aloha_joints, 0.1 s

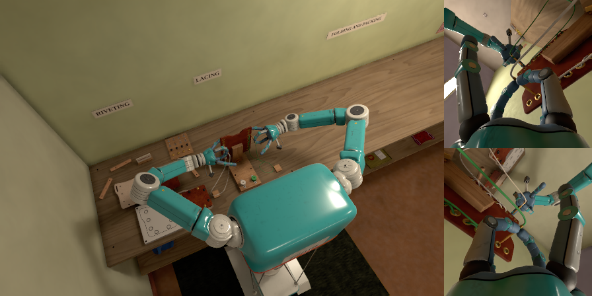R joints 69 64 -83 110 7 30 68, 420 -65 235, 0 99 -15, 0 15 99, 0, tips 0 -6 111, 79 0 120, 0 6 111, -79 0 120. L joints 94 62 -116 109 43 41 37, 420 75 234, -1 -99 -14, 0 14 -99, 0, tips 0 6 111, 80 0 120, 0 -7 111, -79 0 120. Torso joints 521. Base. Camera -244 330 1379, 51 -17 -84, -40 -92 -5
[1.636, 1.082, -2.028, 1.899, 0.758, 0.714, 0.652, 0.00, 0.000, 0.006, 0.111, 0.080, 0.000, 0.120, 0.000, -0.007, 0.111, -0.079, 0.000, 0.120, 1.213, 1.118, -1.443, 1.914, 0.124, 0.519, 1.195, 0.00, 0.000, -0.006, 0.111, 0.079, 0.000, 0.120, 0.000, 0.006, 0.111, -0.079, 0.000, 0.120, 0.521, 0.000, 0.000, 0.000]

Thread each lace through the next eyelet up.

[1.639, 1.078, -2.029, 1.894, 0.759, 0.717, 0.664, 0.00, 0.000, 0.004, 0.108, 0.080, 0.000, 0.120, 0.000, -0.002, 0.108, -0.079, 0.000, 0.120, 1.214, 1.113, -1.444, 1.909, 0.124, 0.519, 1.195, 0.00, 0.000, -0.003, 0.109, 0.079, 0.000, 0.120, 0.000, 0.001, 0.108, -0.079, 0.000, 0.120, 0.521, 0.000, 0.000, 0.000]
